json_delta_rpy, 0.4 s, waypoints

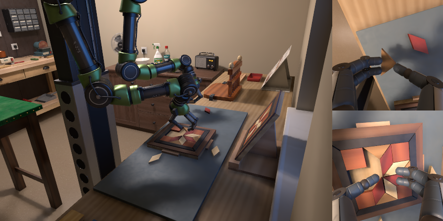R 389 88 63, 19 18 -96, 98 -5 18, 32, tips 0 -25 129, 12 24 131, -12 24 131. L 289 420 65, 0 1 -100, 94 -35 -1, 21, tips 0 20 129, 12 -19 130, -12 -18 130. Base. Camera 785 -806 581, -45 80 -39, 88 47 -5

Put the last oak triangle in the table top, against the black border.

{"right": {"position": {"x": -10.3, "y": -41.5, "z": 6.8}, "rotation": {"roll": -7.1, "pitch": -15.0, "yaw": 33.2}, "thumb": {"thumb_x": 0.0, "thumb_y": 0.1, "thumb_z": 0.2}, "index": {"index_x": 0.0, "index_y": 0.5, "index_z": 0.0}, "middle": {"middle_x": 0.0, "middle_y": -0.7, "middle_z": -0.1}}, "left": {"position": {"x": 3.3, "y": -40.5, "z": 2.4}, "rotation": {"roll": 2.7, "pitch": -0.8, "yaw": -39.8}, "grip": 0.05, "thumb": {"thumb_x": 0.0, "thumb_y": -5.4, "thumb_z": -2.6}, "index": {"index_x": 0.0, "index_y": 4.4, "index_z": -1.8}, "middle": {"middle_x": 0.0, "middle_y": 3.3, "middle_z": -1.5}}}
